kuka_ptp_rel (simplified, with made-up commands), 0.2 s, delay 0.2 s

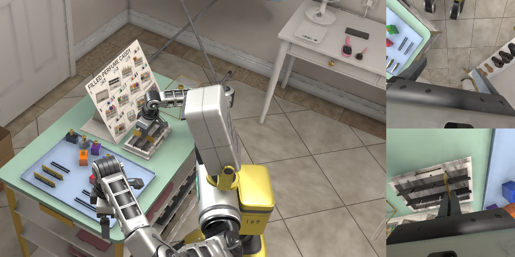R joints 114 110 -118 120 -104 84 -140, 285 -483 835, 12 -6 -99, 47 88 0, 3. L joints 134 36 -103 100 -53 98 -117, 380 136 1107, 0 0 -100, 0 100 0, 110. Torso joints 338. Base. Camera 297 901 2207, -11 -72 -69, -99 4 12

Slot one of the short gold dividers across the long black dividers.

R: PTP_REL {A1 -0.47, A2 0.56, A3 -0.65, A4 0.72, A5 -1.53, A6 -1.60, A7 0.65}
R: GRIP(0.2)
